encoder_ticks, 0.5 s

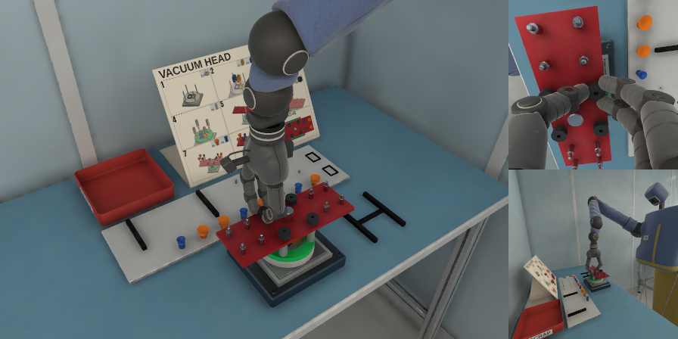R joints 127 17 -132 118 -50 16 -171, 663 -48 142, 4 -1 -100, 100 -7 4, 10, tips 0 -16 176, 15 16 177, -15 16 177. Torso joints 661. Base. Camera 101 261 755, 70 -35 -63, -45 -89 0
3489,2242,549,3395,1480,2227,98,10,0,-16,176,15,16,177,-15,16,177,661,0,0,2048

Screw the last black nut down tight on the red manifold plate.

3462,2248,587,3380,1426,2231,490,0,0,5,166,15,0,171,-15,0,170,661,0,0,2048
